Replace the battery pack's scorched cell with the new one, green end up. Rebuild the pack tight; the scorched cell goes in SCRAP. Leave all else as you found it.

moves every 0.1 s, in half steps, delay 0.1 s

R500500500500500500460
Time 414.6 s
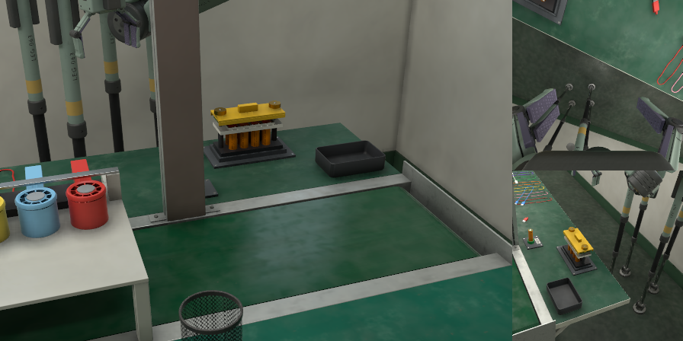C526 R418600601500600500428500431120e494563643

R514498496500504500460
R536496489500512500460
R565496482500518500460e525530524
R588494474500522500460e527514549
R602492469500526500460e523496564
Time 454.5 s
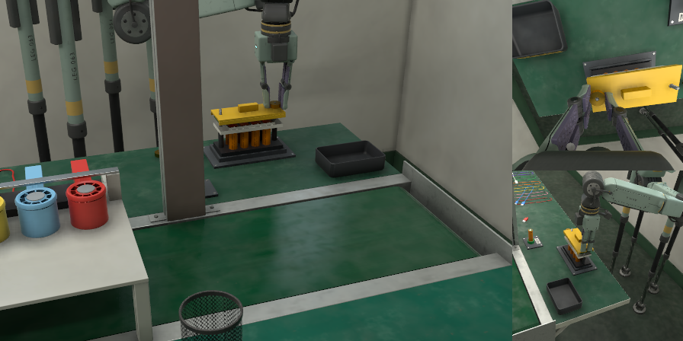C526 R510624594500600500405500468023e509581682

R499500498500384500500
R500500500500382500500
R500500500500380500500
R502500499500380500500
R502500499500384500500
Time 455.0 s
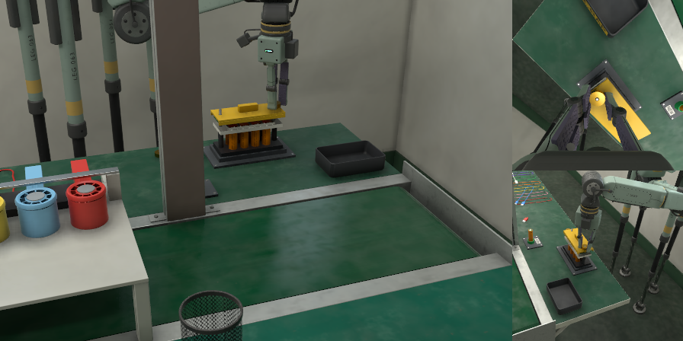C526 R510624594501600500475500403023e507576683

R500500500500382500500
R500500500498380501500
R500500500500384500500e497492502
R500500500500384500500
R500500500500382500500e501504502
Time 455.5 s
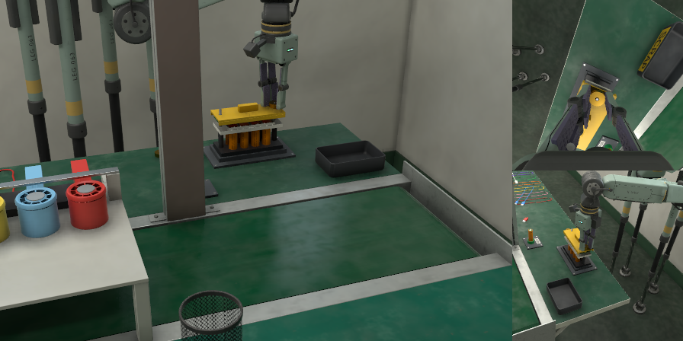C526 R510624594500600500583500444023e505569683

R500500500500382500500
R500500500498382501500e498494501
R500500500500380500500e502506503
R500500500500382500500
R500500500500382500500e501504502
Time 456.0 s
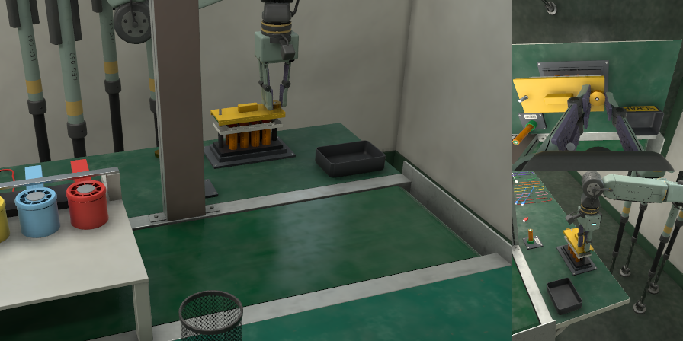C526 R510624594500600500586500550023e505569684

R500500500500382500500
R500500500500382500500e502506503
R498500501499382498500e502506503
R498500501500384500500e501502502
R500500500500384500500e500502500
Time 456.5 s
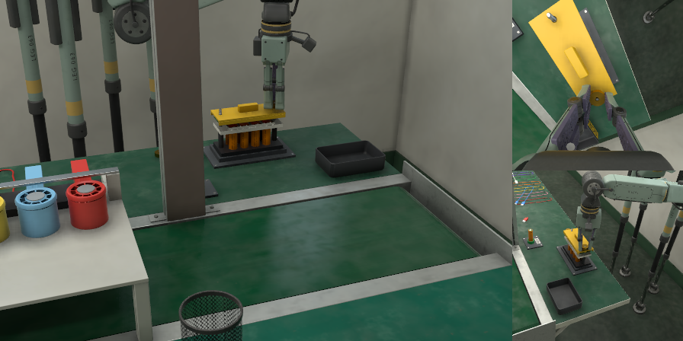C526 R510624594500600500504500600023e505570684

R499500498500382500500e498496501
R499500498500380500500e502504499
R499500498500380500500
R500500500500390500510e493482500
R500500500500430500508
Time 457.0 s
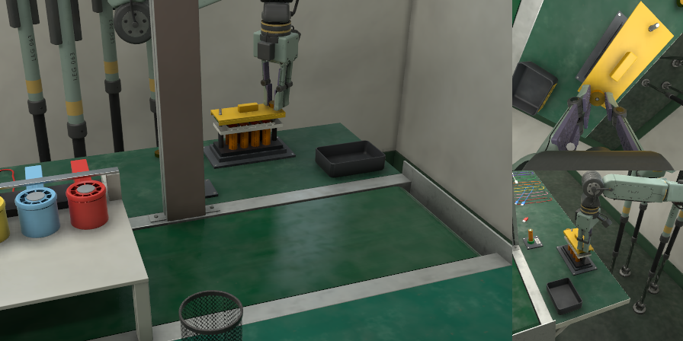C526 R510624594500600500408500540023e505568684

R500500500500476500500
hold
R500500500500508500500
R500500500500550500500
R500500500500594500500
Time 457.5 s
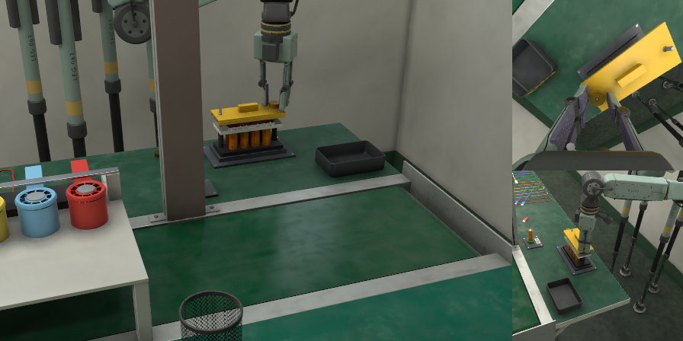C526 R510624594500600500410500544031e505568684

R501502502500614500500
R500500500500618500500
R500500500500618500500
R500500500500620500500e511536495
R503500501500620500500
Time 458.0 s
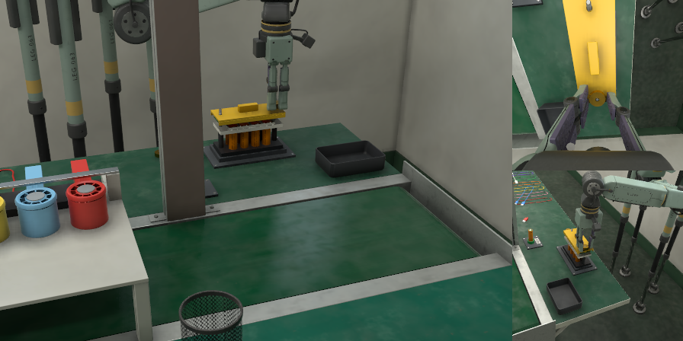C526 R510624594500600500499500600031e508577683

R503500501500616500500
R500500500500616500500e502508499
R500502500500618500500e498494501
R500500500499618498500
R500500500499618498500e502506499
